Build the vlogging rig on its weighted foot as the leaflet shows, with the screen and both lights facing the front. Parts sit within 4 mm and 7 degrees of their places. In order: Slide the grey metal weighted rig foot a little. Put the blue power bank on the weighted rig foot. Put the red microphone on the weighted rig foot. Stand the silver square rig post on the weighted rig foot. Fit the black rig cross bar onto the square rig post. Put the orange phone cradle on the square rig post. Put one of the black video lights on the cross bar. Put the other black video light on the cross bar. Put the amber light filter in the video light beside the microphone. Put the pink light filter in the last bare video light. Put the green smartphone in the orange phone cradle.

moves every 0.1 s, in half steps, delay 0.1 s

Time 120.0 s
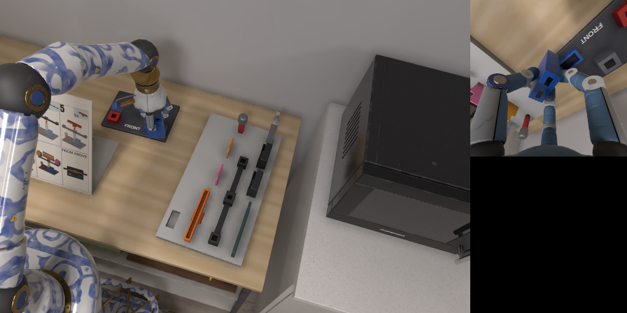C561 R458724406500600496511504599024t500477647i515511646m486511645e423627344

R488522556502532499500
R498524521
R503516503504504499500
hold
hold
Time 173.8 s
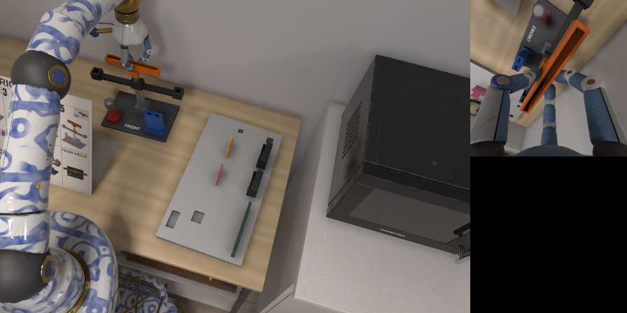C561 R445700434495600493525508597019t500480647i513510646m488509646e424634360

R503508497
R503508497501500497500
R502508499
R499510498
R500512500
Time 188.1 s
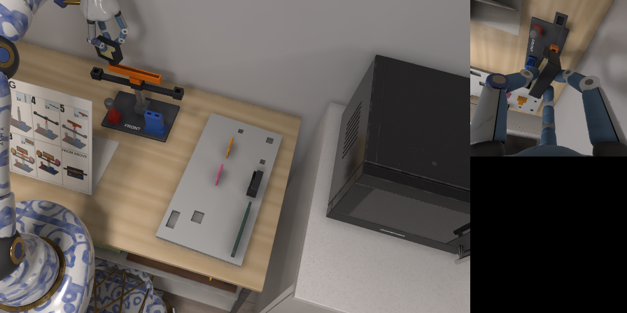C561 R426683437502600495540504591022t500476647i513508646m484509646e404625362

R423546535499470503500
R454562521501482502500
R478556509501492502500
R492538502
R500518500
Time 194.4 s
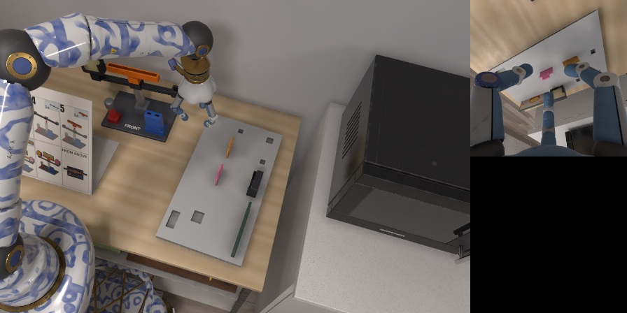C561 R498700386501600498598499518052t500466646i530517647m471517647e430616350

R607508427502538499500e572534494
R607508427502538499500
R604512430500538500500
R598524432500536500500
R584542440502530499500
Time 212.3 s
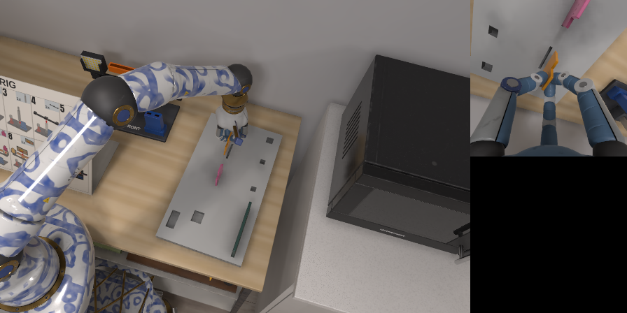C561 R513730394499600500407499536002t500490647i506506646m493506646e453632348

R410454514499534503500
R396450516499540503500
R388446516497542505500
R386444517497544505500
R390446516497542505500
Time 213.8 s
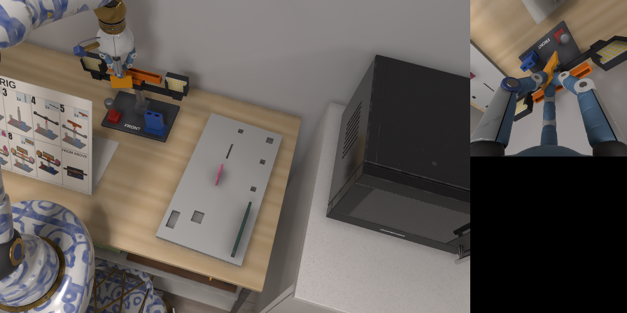C561 R435689421492600499491500600002t500490647i506506646m494506646e406610350

R416450572497542505500i491492494m507493495
R424464564497538505500
R439482553497530503500
R464504532499518503500
R485518513501508502500
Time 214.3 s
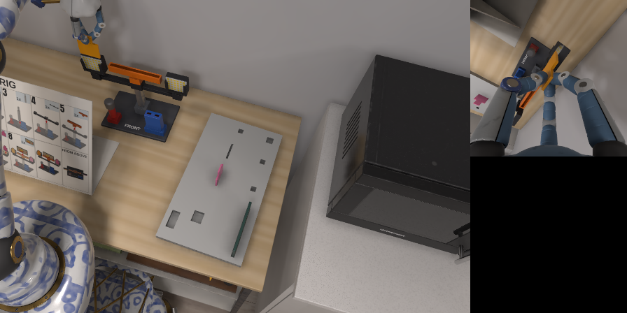C561 R415680437489599498523504597002t500490647i506506646m493506646e403621359

R499514503
hold
R502502499
hold
hold
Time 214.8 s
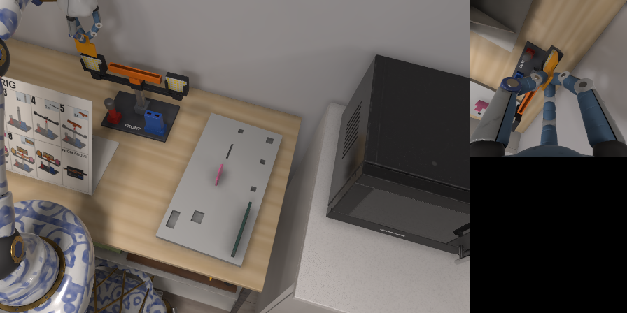C561 R414682438489599498525504597002t500490647i506506646m493506646e402621360

R502504499
R501510497500498500500
R501514497
R502516499
R501514504e494510506
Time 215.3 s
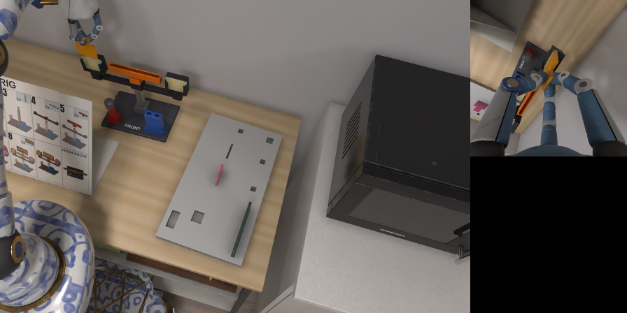C561 R415685437489599498524504597002t500490647i506506646m493506646e402621359

R501512504
R501514502
R502514499i491493494m508493495
R504510499
R504506499499500498500
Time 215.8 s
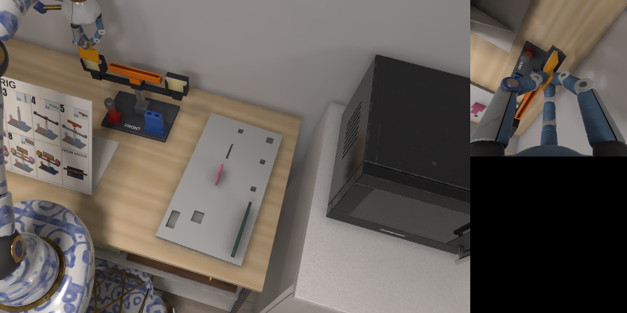C561 R415688438489599498524504597002t500490647i506506646m493506646e401623360

R502504499498500492500
R494508502496500489500
R488514502496500487500
R488520502498500486500
R492524500499500490500
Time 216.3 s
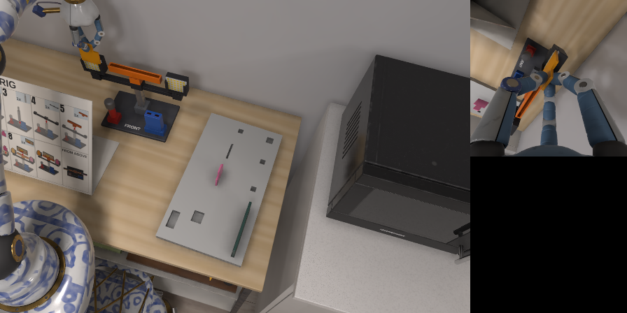C561 R414691438497600496524505597002t500490647i506506646m493506646e397624361

R494526500498500494500
R500524500
R500522500
R500516500
R500510500
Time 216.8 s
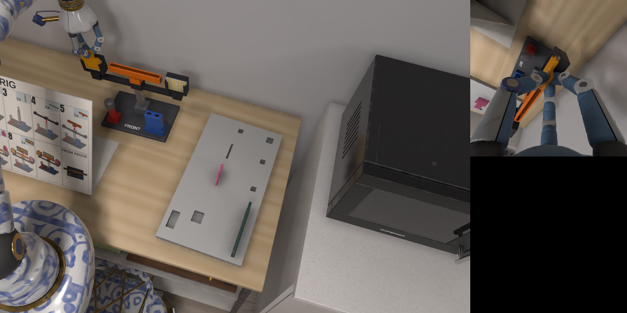C561 R414697438500600495524505597002t500490647i506506646m493506646e396626362

R500506500
hold
hold
hold
Rt500505498i496496497m504497497
Rt500501500i499500500m501500500
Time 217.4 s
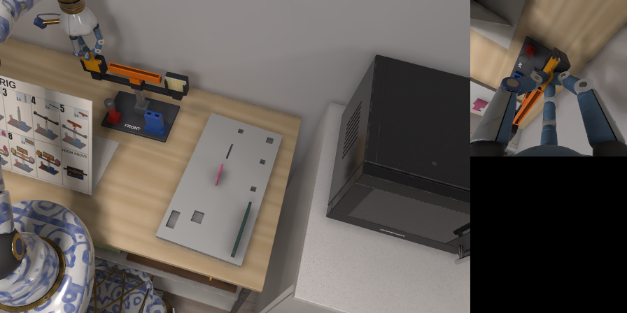C561 R413698438500600495524505597002t500490647i506506646m493506646e395626362

Rt500499500i501500500m499500500
Rt500499500i501501500m498500500
Rt500498499i502501499m498501499
Rt500498500i503501500m497501500
Rt500491499i509503500m491504500
Rt500490500i511504501m490505501
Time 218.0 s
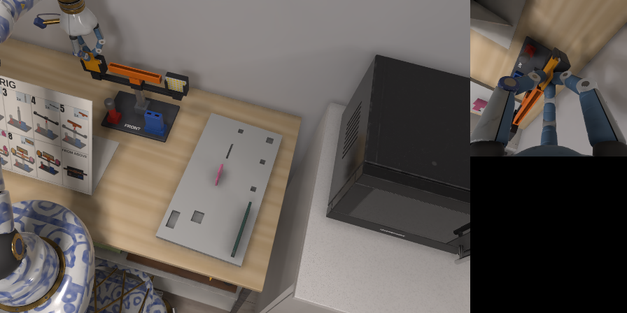C561 R413698438500600495524505597009t500486647i509508646m490508646e395626362

Rm492504501
Rm495502501
Ri502501500
hold
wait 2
R500486500
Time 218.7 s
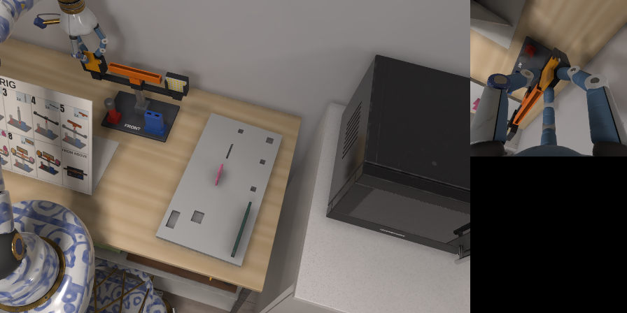C561 R413698438500600495524505597029t500477647i519512647m481512647e395626362

R501472497500498500500
R505450494500490500500
R512438486501480502500
R534464456501470502500
R560506423501464502500
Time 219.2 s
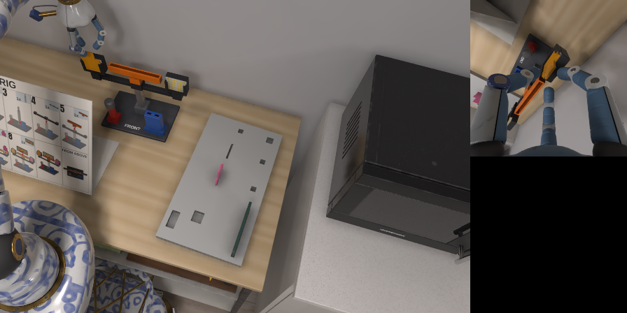C561 R415688436500600496514504599029t500477647i520512647m481512647e397620358

R571530406501462502500
R573536404501460502500e514440443
R574538401500458500500
R573536404500460500500
R576536407500460500500
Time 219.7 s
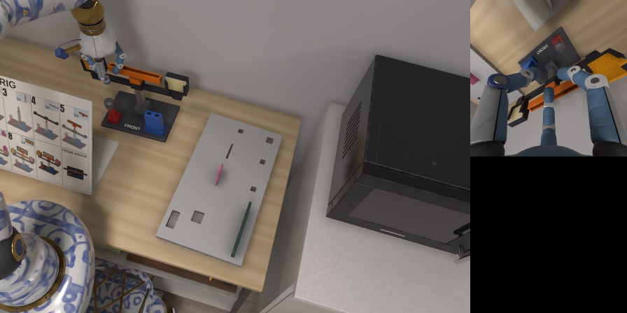C561 R434696412500600497479503598030t500477647i520512647m481512647e403604344

R578536408500458500500
R583536416500458500500
R591536423500458500500
R599536434502458499500
R604534442502458499500
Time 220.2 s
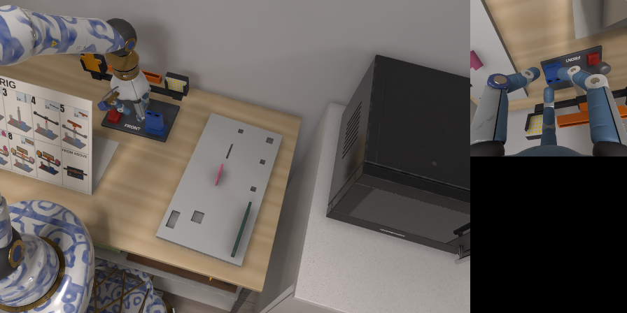C561 R456706390499600498444501583030t500477647i520512647m481512647e415600337

R608534450500460500500e561520508
R612536457500460500500e565528513
R611536459502460499500
R613536458502458499500
R613534458501458497500
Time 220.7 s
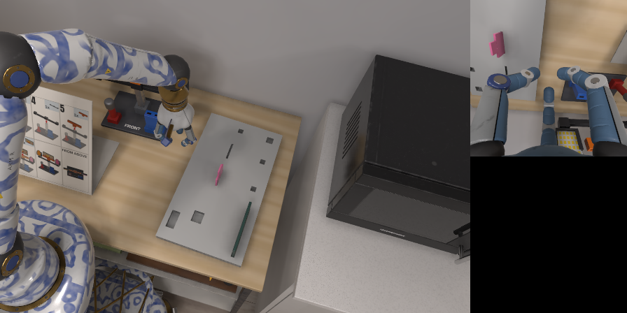C561 R484715378499600499418499558030t500477647i520512647m481512647e434607339

R609538460501460497500
R588546466502468499500
R564552476502478499500
R534546487501488497500
R511534496
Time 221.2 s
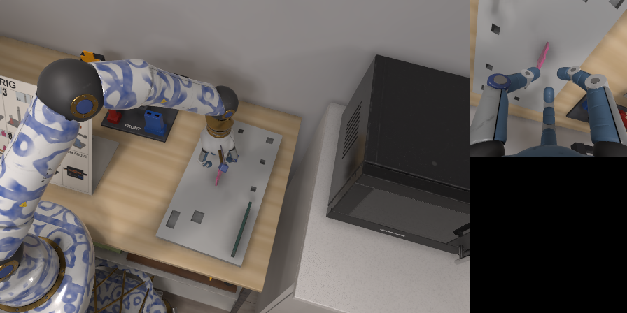C561 R507727370498600500405499532030t500477647i520512647m481512647e450618338

R502518499
hold
hold
hold
hold
R498504501
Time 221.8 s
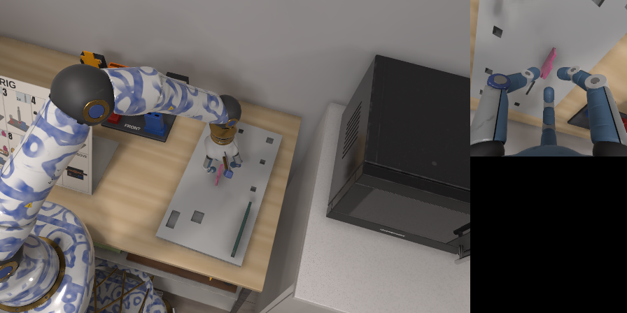C561 R508730370499600500405499532030t500477647i520512647m481512647e451619339

R498512501500498500500
R498524501
R500532500e506518513
R500528500
R500520500
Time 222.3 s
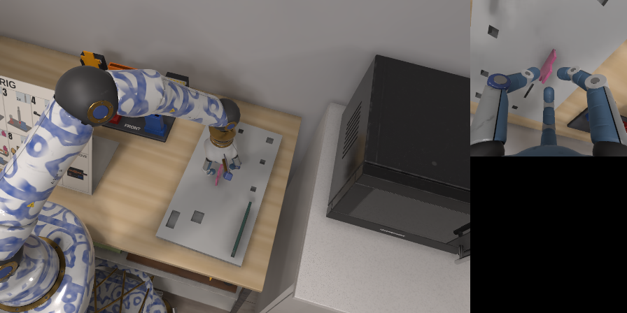C561 R508736370499600500405499531030t500477647i520512647m481512647e452622341

R500510500
hold
hold
Rt500504500i497498500m502498500
Rt500506500i495497500m504497500
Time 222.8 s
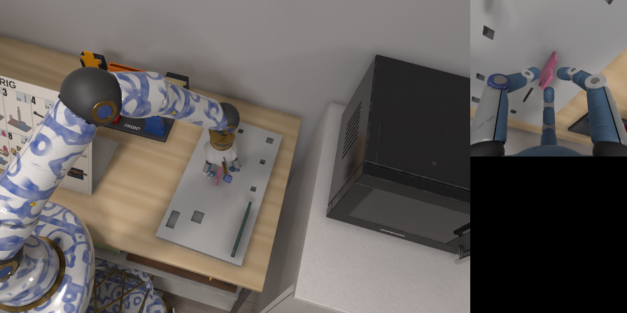C561 R508738370499600500405499531028t500478647i519511647m481512647e453622341

Rt500506500m504497500
Rt500506500i495497500m505497500
Rt500506500i495497500m505497500
Rt500506500i495497500m505497500
Rt500506500i495497500m505497500
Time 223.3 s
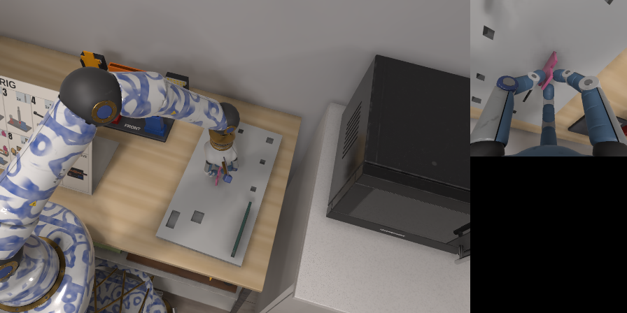C561 R508738370499600500405499531011t500488647i512507647m488507647e453622341

Ri495497500m505497500
Rt500501499i499499499m505497499
Rm506496499
Rt500503499i498498499
Rt500508497i493495497m504497497
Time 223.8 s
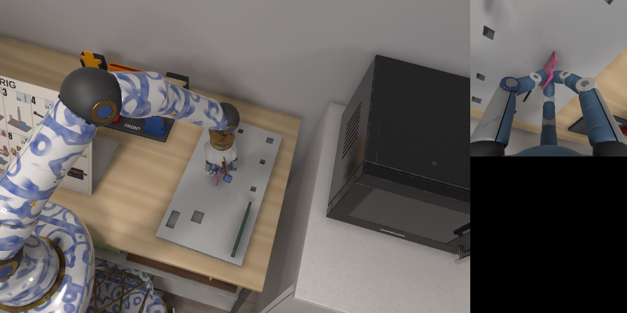C561 R508738370499600500405499531006t500488648i510506647m492505648e453622341

Rt500511495i489493495m507495495
Rt500513494i488492493m510492493
Ri490492494m510492493
Rt500511494i492492494
Ri492491494m509491493
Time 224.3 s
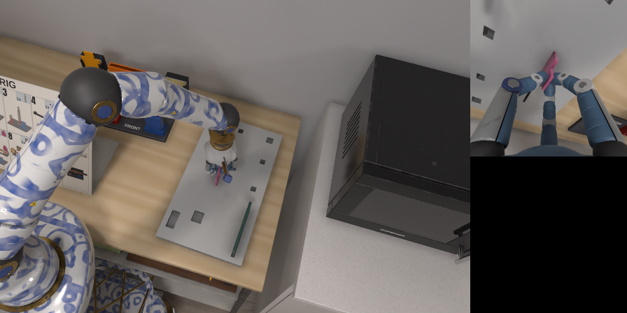C561 R508738370499600500405499531002t500490647i506506646m493506647e453622341

hold
hold
R500492500
R500486500
R500476500
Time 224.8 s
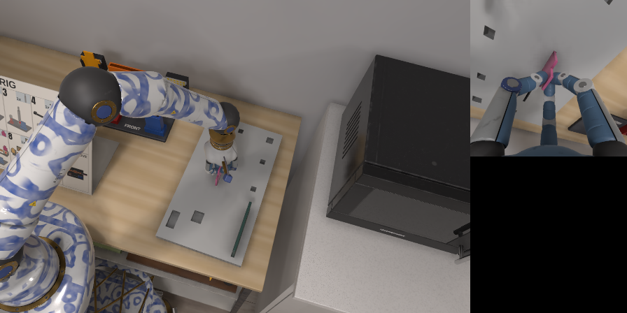C561 R508736370499600500405499531002t500490647i506505646m493505646e452622341

R500472500
R500474500
R499482498
R500490500i493491495m508491494
R500496500
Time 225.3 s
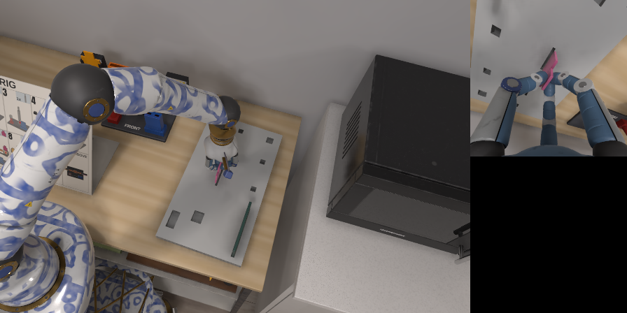C561 R508731370499600500405499531002t500490647i506505646m493505646e451619339

hold
hold
R496492508500506500500
R488482516500514500500
R479466532499526498500
R470452545499536498500t500512494m507491494
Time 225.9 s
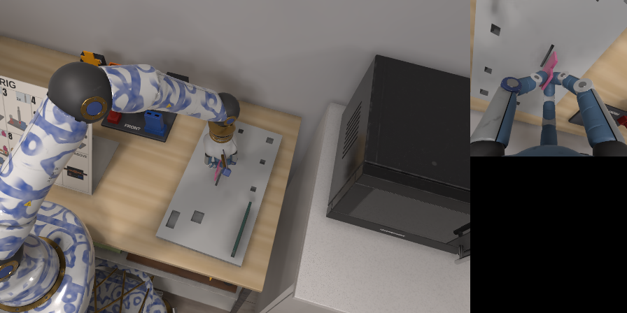C561 R506729372500600500407500537002t500490647i507505646m493505646e448617341

R460436561499548496500
R455426571499558496500
R451422576499562496500
R451422576499562496500i494491495
R451420578501564496500e442500529
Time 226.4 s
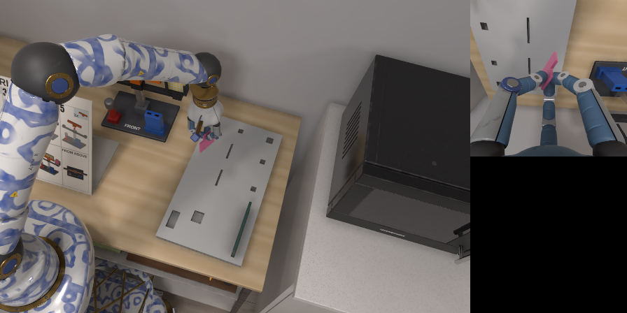C561 R495711389503600498435503576002t500490647i506505646m493505646e433613346

R451420576501564496500
R449420579501564496500
R451420576501562496500m506490495
R452422576502562493500
R454426573502562493500
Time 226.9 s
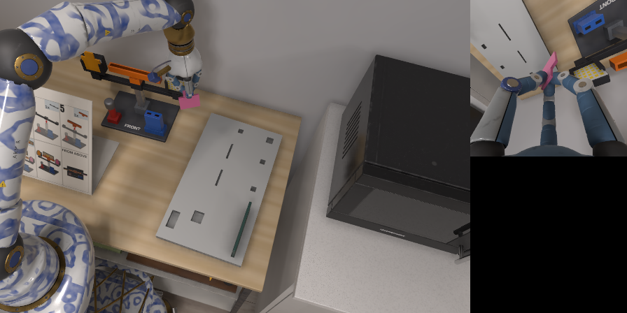C561 R482690409507600496486505599002t500490647i507505646m493505647e422616353

R458444566503554495500
R466468553503544497500i495490496
R483496533501526497500
R493514513502512499500
R501514502
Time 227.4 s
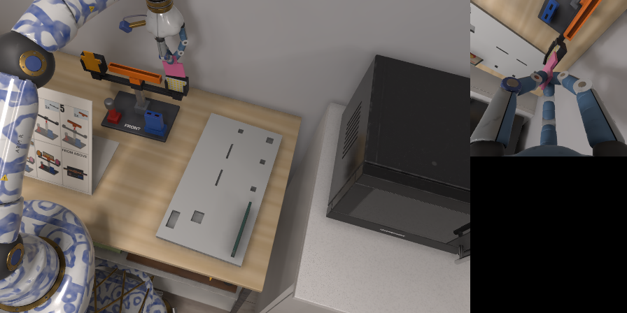C561 R474681422510599494523503597002t500489647i507505647m493505647e421623358

hold
hold
R503508501499498503500
R504514501
R504518501499500503500
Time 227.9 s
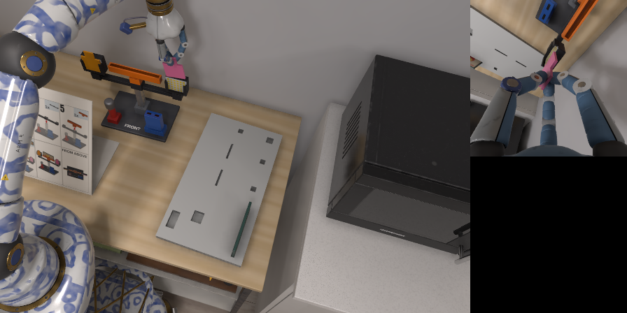C561 R474682422509599495524503597002t500489647i507505647m493505647e422623359

R502516499
R500514500
R501512502
R501512504
R499514503
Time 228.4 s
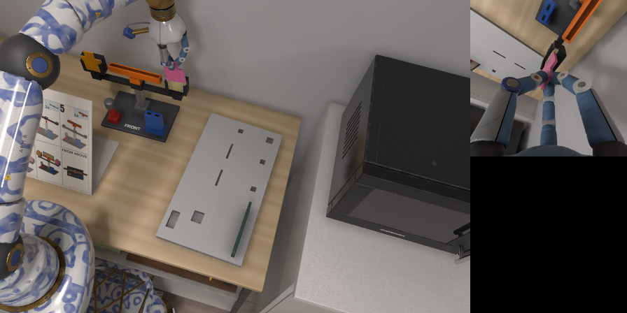C561 R474687423508600494524504597002t500489647i507505647m493505647e423625360

R496510501
R494506500501500502500
R499506498502500508500
R508508498504500511500
R511514496504500513500
